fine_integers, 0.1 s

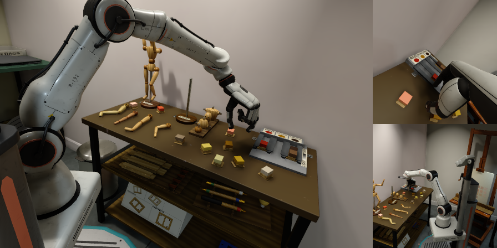R 390 -624 84, -1 -4 -100, -33 -94 4, 30, tips 21 30 177, 22 102 178, 9 61 104, -14 57 93, -31 57 82. Base. Camera -404 -333 450, 90 -7 -43, -3 -99 11
38994,-62429,8450,30569,-5258,-88,3050,2108,3009,17668,2182,10234,17773,853,6143,10426,-1392,5691,9291,-3070,5667,8205,0,0,0

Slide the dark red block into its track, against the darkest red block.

40870,-57604,9032,30746,-4066,-75,3048,2125,2976,17628,2168,10212,17766,856,6219,10578,-1396,5689,9323,-3006,5681,8336,-1,1,1
